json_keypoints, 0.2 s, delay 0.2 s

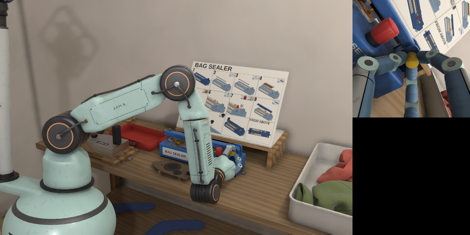R 301 -451 88, 99 -13 7, -14 -86 49, 12, tips 0 -15 146, 13 8 146, -9 6 145. Base. Camera -848 -668 665, 87 33 -35, 35 -94 -1
{"arm": {"points": [181.9, -436.4, 79.4, 302.9, -437.9, 80.0, 298.4, -465.1, 95.6], "thumb": [0.0, -14.6, 145.5], "index": [13.5, 8.5, 146.4], "middle": [-9.2, 6.1, 144.5]}, "base": [0.0, 0.0, 0.000]}

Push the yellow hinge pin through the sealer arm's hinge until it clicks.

{"arm": {"points": [181.5, -436.4, 79.7, 301.7, -442.8, 82.9, 298.9, -460.0, 92.8], "thumb": [0.0, -11.8, 144.2], "index": [9.4, 6.0, 144.5], "middle": [-5.8, 4.1, 142.7]}}
